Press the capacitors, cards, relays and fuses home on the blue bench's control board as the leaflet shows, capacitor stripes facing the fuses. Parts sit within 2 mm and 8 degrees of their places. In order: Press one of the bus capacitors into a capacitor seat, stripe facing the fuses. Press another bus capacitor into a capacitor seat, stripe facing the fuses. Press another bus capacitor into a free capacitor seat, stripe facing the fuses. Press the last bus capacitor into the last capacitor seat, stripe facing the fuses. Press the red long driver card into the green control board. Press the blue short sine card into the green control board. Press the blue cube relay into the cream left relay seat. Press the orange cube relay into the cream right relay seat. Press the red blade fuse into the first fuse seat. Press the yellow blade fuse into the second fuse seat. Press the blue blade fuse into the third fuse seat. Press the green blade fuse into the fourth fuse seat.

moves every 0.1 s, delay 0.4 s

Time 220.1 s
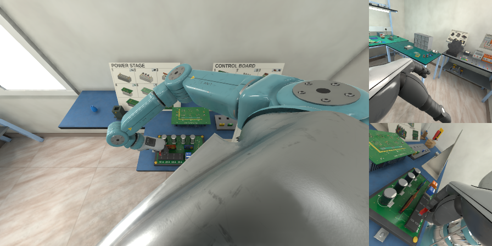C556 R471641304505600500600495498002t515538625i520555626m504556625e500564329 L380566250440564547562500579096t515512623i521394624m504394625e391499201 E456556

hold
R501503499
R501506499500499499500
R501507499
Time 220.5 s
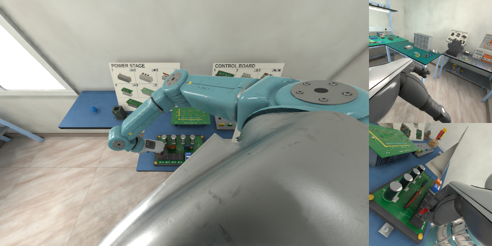C556 R470646304505600501600495500002t515538625i520555626m504556625e498566326 L380566250440564547562500579096t515512623i521394624m504394625e390499201 E456556

R500505499
R500505499
R500505500
hold
hold
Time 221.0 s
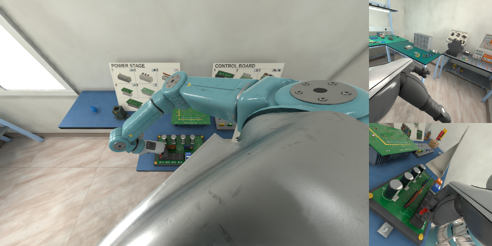C556 R471648303506600501600494500002t515538625i520555626m504556625e498567325 L380566250440564547562500579096t515512623i521394624m504394625e390499201 E456556

hold
Rt503523490i500483492m500493496
Rt504528486i500480490m500491495
R500503500t504530486i498479490
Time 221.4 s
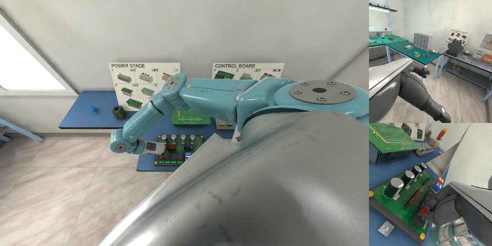C556 R471650303506600501600494501002t515538625i520555626m504555625e497568324 L380566250440564547562500579096t515512623i521394624m504394625e390499201 E456556

R500505500m501491496
R500506500t504529487
R500507500
R500508500
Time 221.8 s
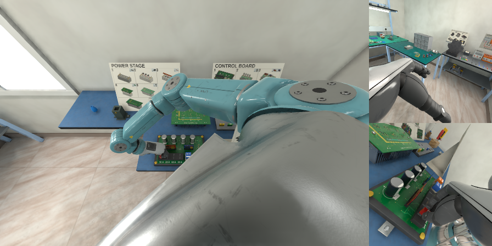C556 R471650303505600501600495500001t515538624i520554626m504555625e497568324 L380566250440564547562500579096t515512623i521394624m504394625e390499201 E456556

R501509500
R501510500
R500510500
hold
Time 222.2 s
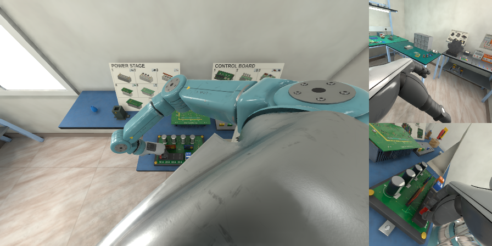C556 R470651303506600501600494500001t516539624i522555626m505555625e497569324 L380566250440564547562500579096t515512623i521394624m504394625e390499201 E456556

R501508500
hold
hold
R501505500
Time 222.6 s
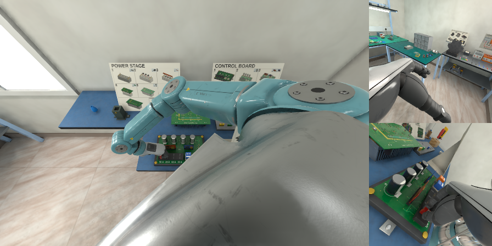C556 R470653303506600501600494500001t516539624i522555626m505555625e497570323 L380566250440564548562500579096t515512623i521394624m504394625e390499201 E456556

R501501501
R501500500
R501499500
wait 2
Rt501515495i499489496m500495498
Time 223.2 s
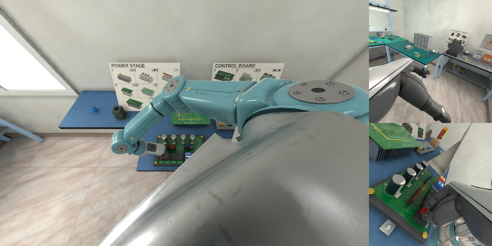C556 R471652303505600500600495500001t516539624i522555626m505555625e497570323 L380566250440564547562500579096t515512623i521394624m504394625e390499201 E456556

Rt500501500i500501500m500499500
Rt500499500m500501500
Rt500499500i500502500m500502500
Rt500499499i500502499m500503499
Rt500498500i500503500m500503500
Rt500495499i500506500m500505500
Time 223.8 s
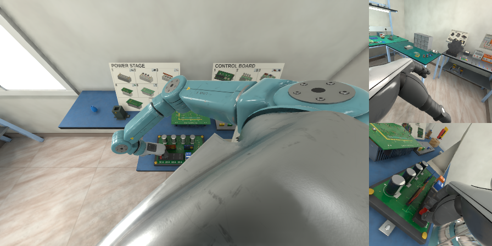C556 R471652303505600501600495500004t516536625i522556626m504556626e497570323 L380566250440564547562500579096t515512623i521394624m504394625e390499201 E456556

Ri499505500
Rt500498500
hold
R500494500
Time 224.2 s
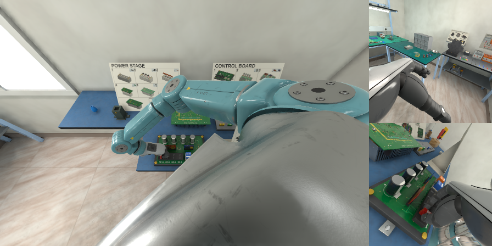C556 R471652303505600501600495500009t516534625i522558626m504559625e497570323 L380566250440564547562500579096t515512623i521394624m504394625e390499201 E456556

R500484500
R500473501
R501465501500502500500
R507459505500506500500
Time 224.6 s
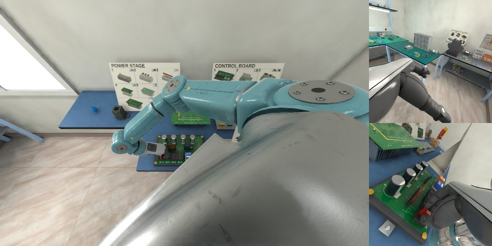C556 R471652303506600501600494501016t516531624i521562625m504562625e497570323 L380566250440564547562500579096t515512623i521394624m504394625e390499201 E456556

R518457511500512500500e519468528
R529460517500517500500e533466533
R538466521500521500500e546474532
R543473524499523500500
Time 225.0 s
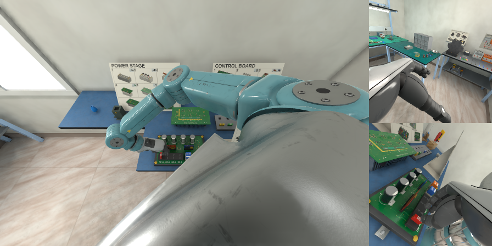C556 R471639303505600501600495498016t516531624i521563625m504562625e499564328 L380566250440564547562500579096t515512623i521394624m504394625e390499201 E456556

R546479526499523500500
R547485527500523500500
R548490527500523500500
R549494527500523500500
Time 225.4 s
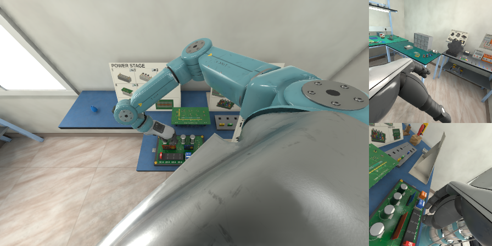C556 R485623311504600500596496472016t516531624i521563625m504562625e512551341 L380566250440564548562500579096t515512623i521394624m504394625e390499201 E456556

R549498528500523500500
R549503528500522500500
R548507527500522499500
R547511527501522500500
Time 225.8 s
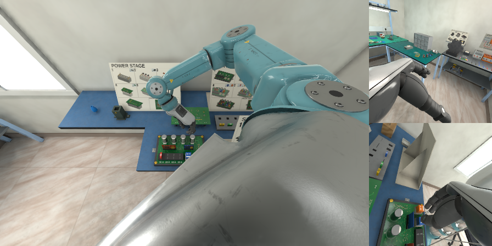C556 R505617322502600499581497441016t516531624i521563625m504562625e541546348 L380566250440564548562500579096t515512623i521394624m504394625e390499201 E456556

R547514527501522500500
R547518526501522500500
R545523525501522500500
R541529523501521500500
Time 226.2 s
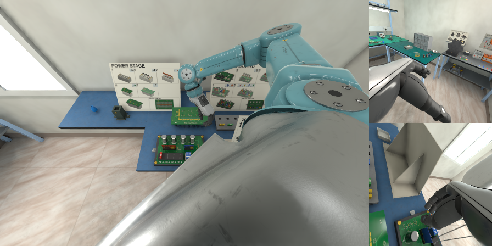C556 R526619334501600498557498418016t516531624i521563625m504562625e568543344 L380566250440564548562500579096t515512623i521394624m504394625e390499201 E456556

R538534522501520500500
R532538518501518500500
R523541513501514500500
R513539508501509500500
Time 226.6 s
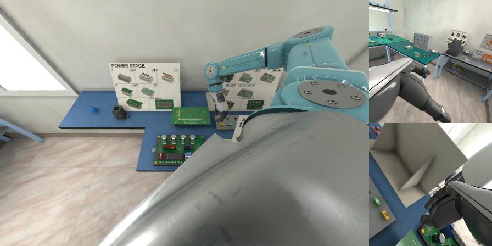C556 R546627345500600499526499404016t516531624i521563625m504562625e584543337 L380566250440564548562500579096t515512623i521394624m504394625e390499201 E456556

R505533503501505500500
R501522501
R500510500
hold
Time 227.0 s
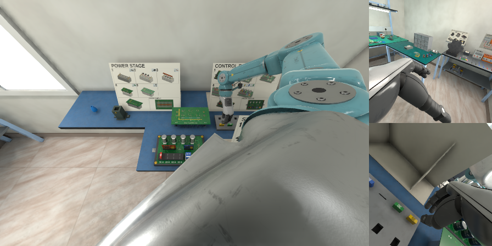C556 R558644352500600499502499400016t516531624i521563625m504562625e583547337 L380566250440564547562500579096t515512623i521394624m504394625e390499201 E456556

hold
hold
R500506500
R500511501
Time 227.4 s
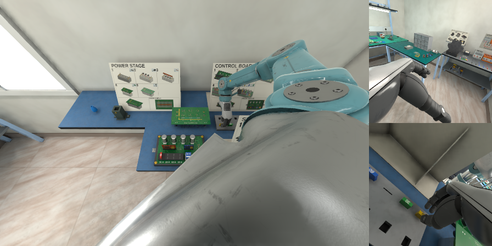C556 R559652353500600500500500400016t516531624i521563625m504562625e579552338 L380566250440564547562500579096t515512623i521394624m504394625e390499201 E456556

R500513501
R500512500
R499507499
R500502500
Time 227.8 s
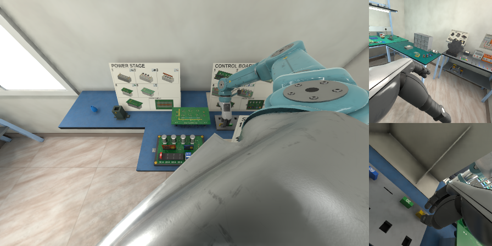C556 R559654353500600500500500400016t516531624i521563625m504562625e578552338 L380566250440564547562500579096t515512623i521394624m504394625e390499201 E456556

Re497497502
hold
hold
hold
